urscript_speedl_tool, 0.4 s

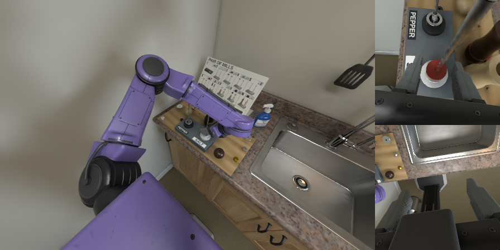R 480 117 170, 0 100 0, 76 0 -66, 94. L 99 488 405, -43 73 54, 78 0 62, 49. Base. Head 41 49. Camera 603, 0 75 66, 100 0 0

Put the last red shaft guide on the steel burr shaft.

speedl(in_tool([0.000, 0.000, 0.000, 0.00, 0.00, 0.00]), a=5) # right
rq_move(0) # right
speedl(in_tool([0.024, 0.045, -0.121, 0.36, -0.31, -0.45]), a=5) # left
rq_move(122) # left
set_base([0.000, 0.000, 0.000])
set_head([0.00, 0.00])
